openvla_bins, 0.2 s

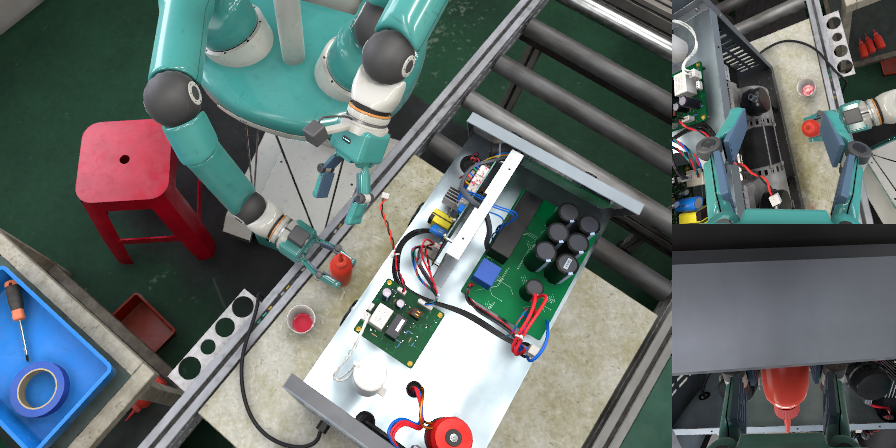R 11 97 1107, 82 56 -8, 56 -77 30, 42. L 2 -30 845, -30 85 44, -60 -52 60, 70. Camera 1876, -1 -37 -93

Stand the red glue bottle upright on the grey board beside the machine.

129 130 131 128 128 128 106 128 128 128 128 128 128 187
